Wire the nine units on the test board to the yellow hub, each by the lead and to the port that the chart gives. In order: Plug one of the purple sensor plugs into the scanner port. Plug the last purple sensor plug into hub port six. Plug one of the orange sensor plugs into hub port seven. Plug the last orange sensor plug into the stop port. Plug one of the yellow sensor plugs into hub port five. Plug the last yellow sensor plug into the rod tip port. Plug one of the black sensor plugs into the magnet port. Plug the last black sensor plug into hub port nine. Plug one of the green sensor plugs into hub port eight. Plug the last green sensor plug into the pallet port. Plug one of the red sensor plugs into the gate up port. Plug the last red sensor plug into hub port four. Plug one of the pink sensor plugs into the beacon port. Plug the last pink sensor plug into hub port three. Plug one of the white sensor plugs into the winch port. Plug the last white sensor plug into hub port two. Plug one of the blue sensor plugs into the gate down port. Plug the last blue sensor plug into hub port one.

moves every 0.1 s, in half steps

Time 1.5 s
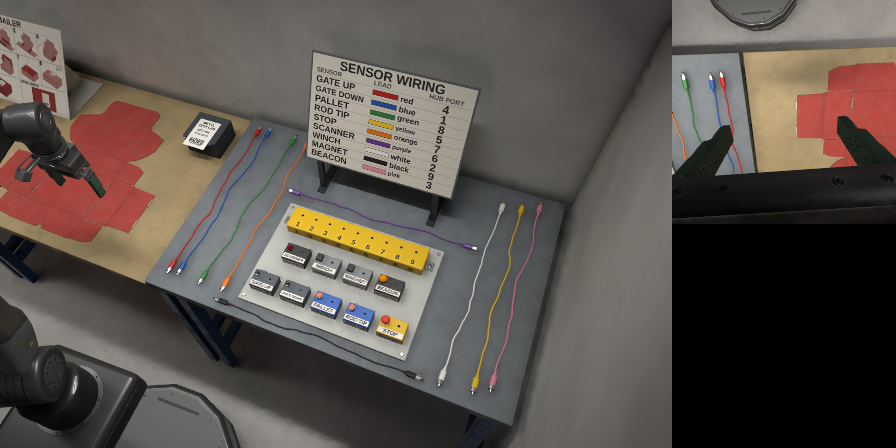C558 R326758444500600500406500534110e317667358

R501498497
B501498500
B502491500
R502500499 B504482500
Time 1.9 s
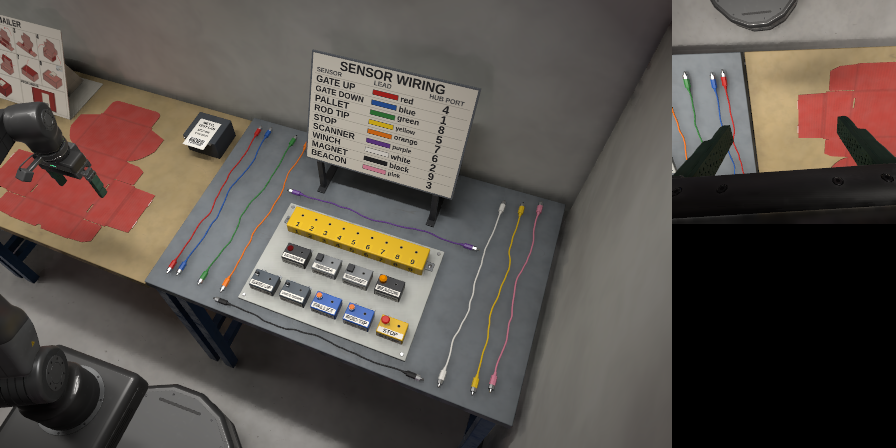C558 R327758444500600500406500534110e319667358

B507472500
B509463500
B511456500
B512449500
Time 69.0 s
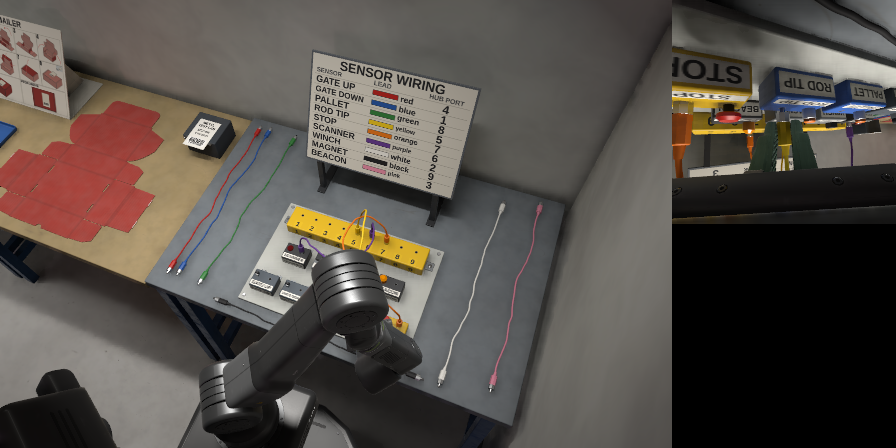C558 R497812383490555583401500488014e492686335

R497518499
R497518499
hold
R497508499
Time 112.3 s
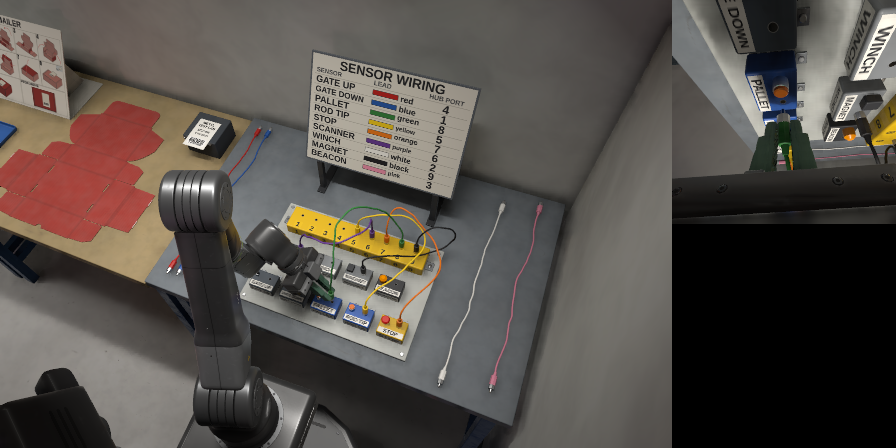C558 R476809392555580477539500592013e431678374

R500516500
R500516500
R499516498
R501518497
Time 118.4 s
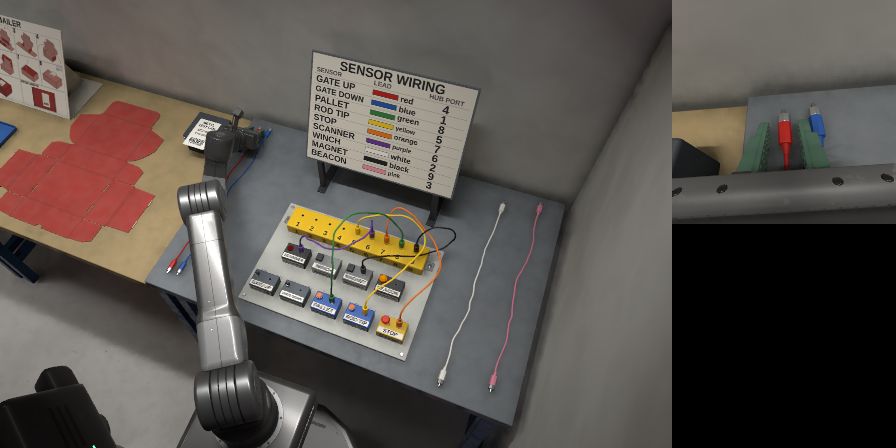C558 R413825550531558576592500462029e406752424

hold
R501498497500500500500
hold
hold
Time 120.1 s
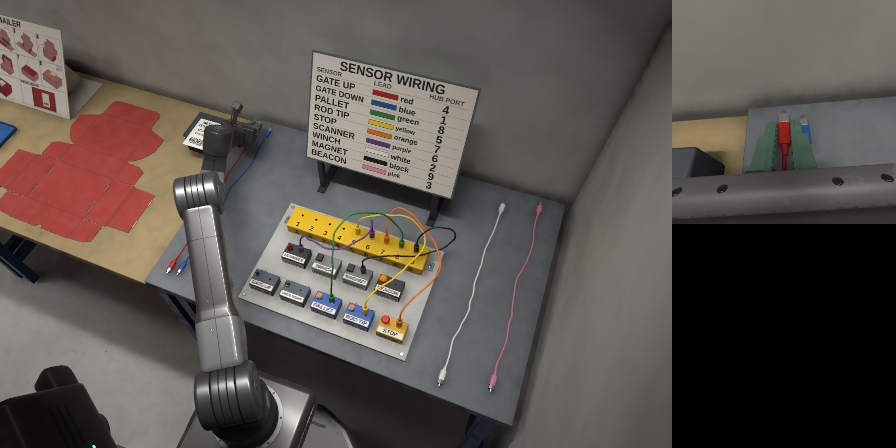C558 R416813546531558575592502461013e408738421

R553394427489516529500
R555402414486522540500
R553412402483532551500
R549424390483540560500
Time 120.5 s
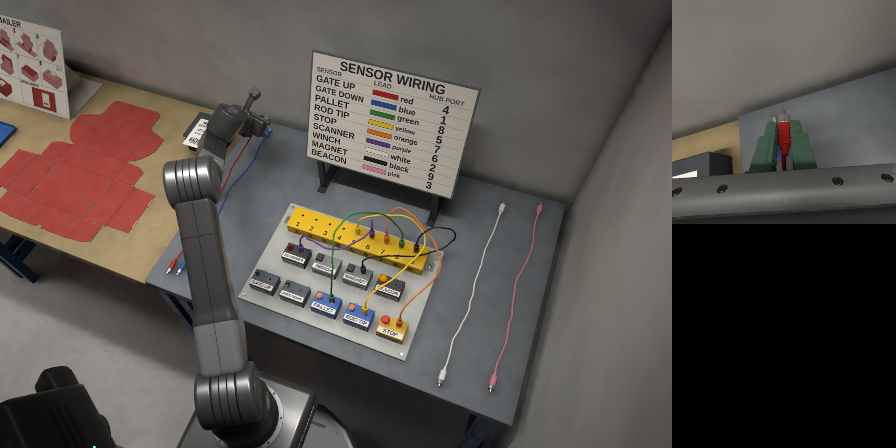C558 R427793529524572565581522446013e414710408

R538440378485544563500
R527452368487548562500
R516466361485550559500
R508480358484550554500
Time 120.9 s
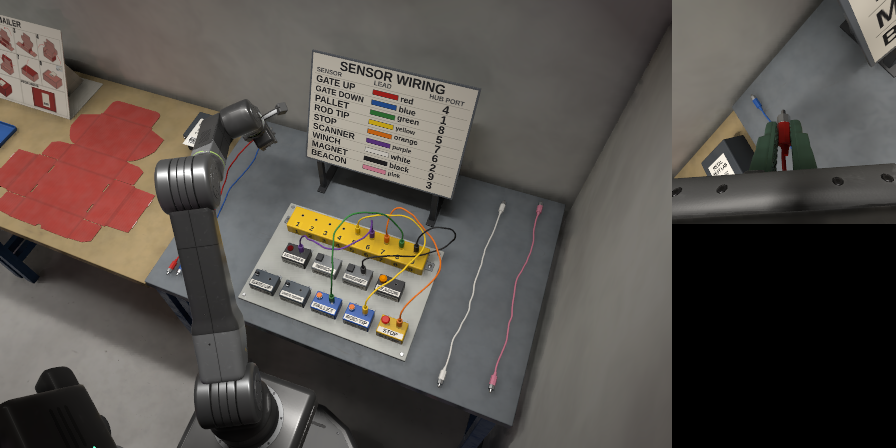C558 R434782502509585552543544421013e421689390

R501492358484550550500
R497502355485548547500
R493508355484546545500
R493514355482546546500
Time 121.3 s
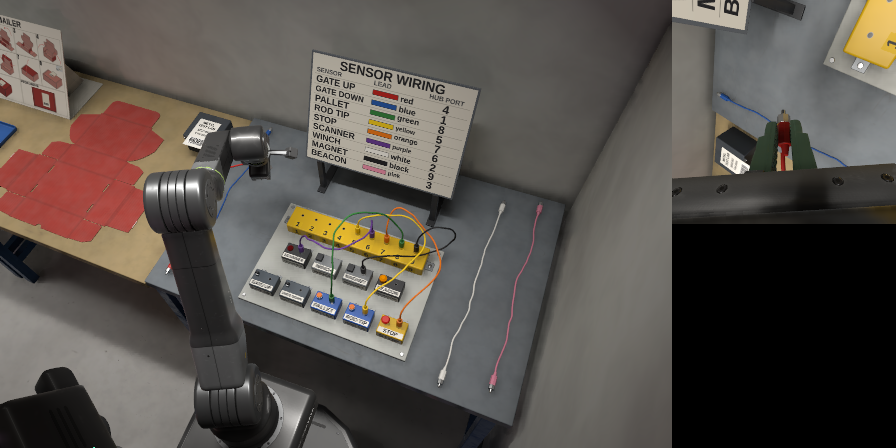C558 R433782472495590543497543410013e425677371

R494518357481544547500
R497522358482542549500
R499526359484542550500
R503530361487540551500
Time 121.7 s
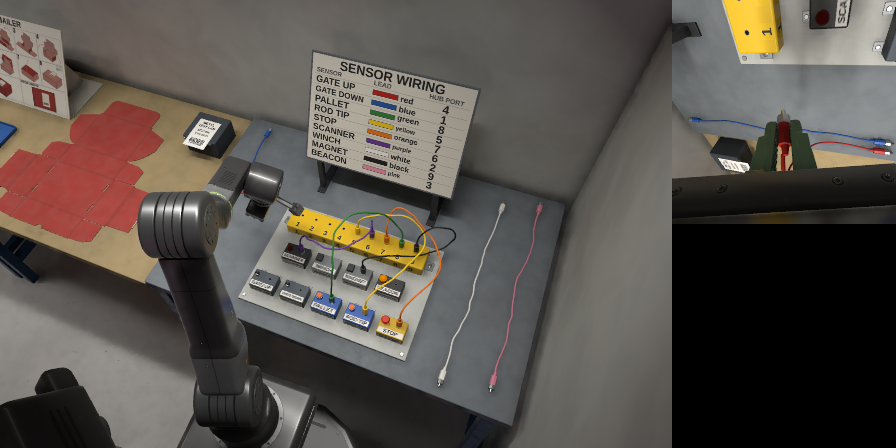C558 R433787443476590537456524413013e430670355

R506538366489534547500
R510546373491530542500
R510560389495522532500
R511570412498514522500
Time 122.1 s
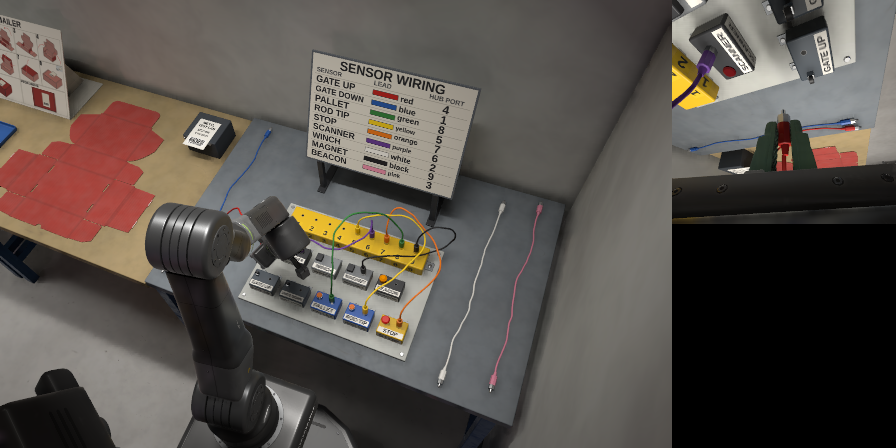C558 R435797416459582540434503425013e437668349

R508570445
R503556473
R500532491
R500510496
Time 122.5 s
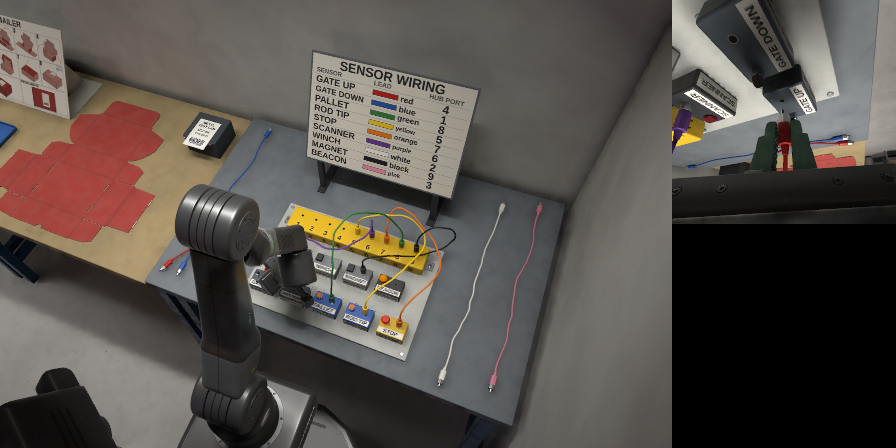C558 R436808409456580540432500426013e444672359

R501500497
hold
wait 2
R498500501
hold
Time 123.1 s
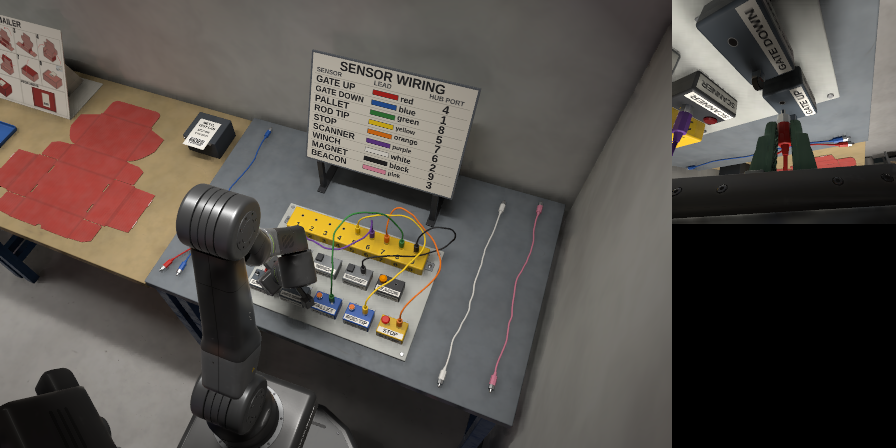C558 R436808409456580540432500426013e444672359

R498500501
hold
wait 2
R500506500
R500514500
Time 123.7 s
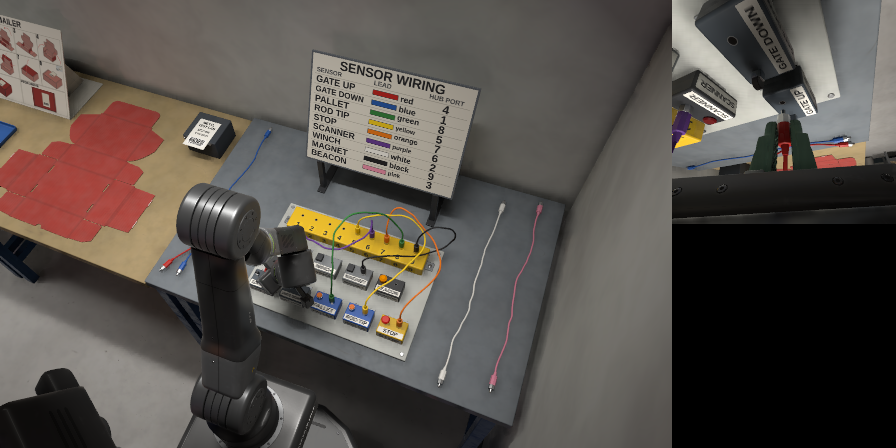C558 R436809409456580540432500426013e444673360

R500516500
R499516498
R499516498
R501518497
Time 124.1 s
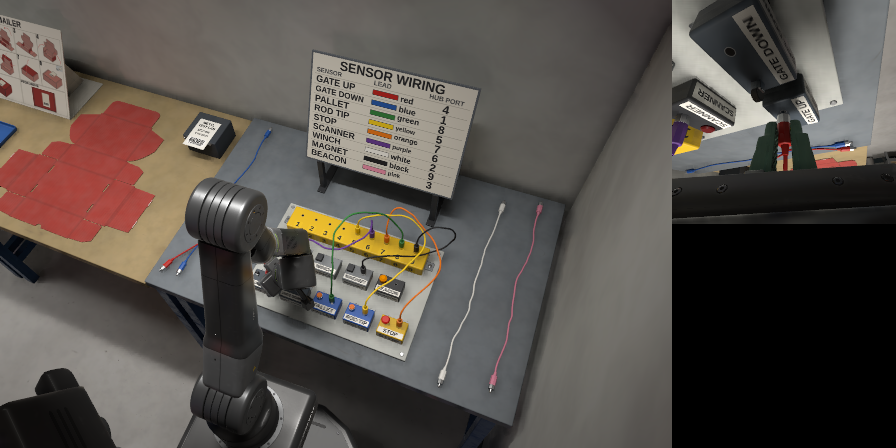C558 R436812409456580541432500427013e446675364

R501518497
R499518498
hold
R499508498
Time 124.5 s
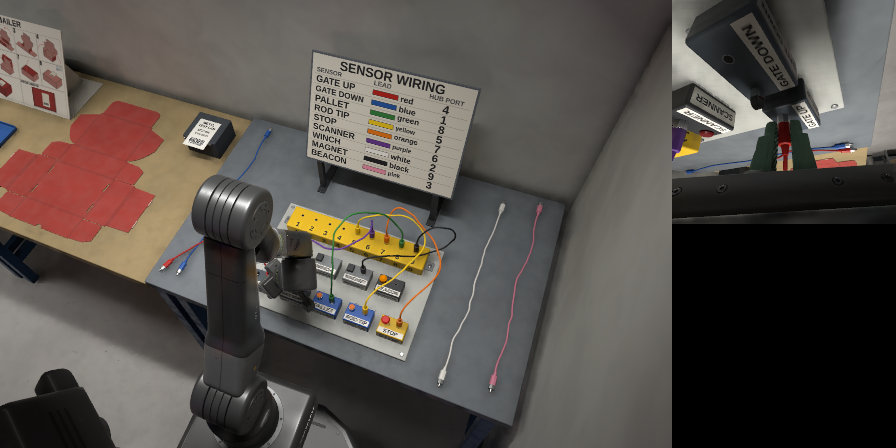C558 R436814409456579541432500426013e448676366

R499502498
R501498497
hold
R501496497
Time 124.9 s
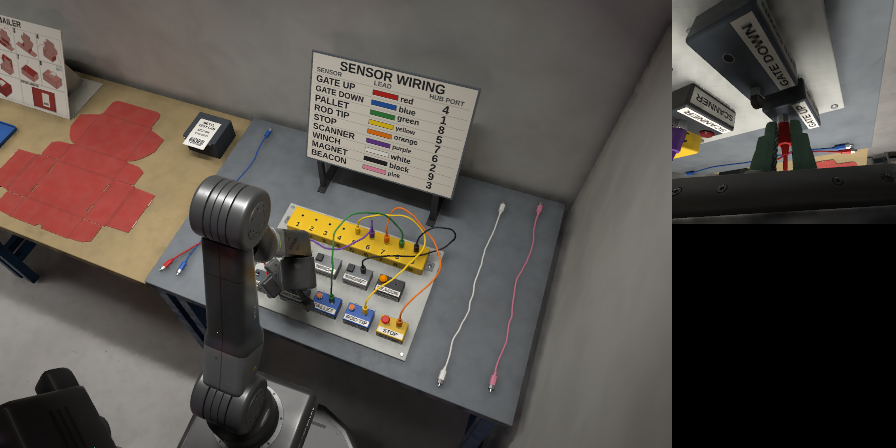C558 R436814409456580541432500427013e447675366

hold
hold
R499498498
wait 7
R499500498500500500510
hold
hold
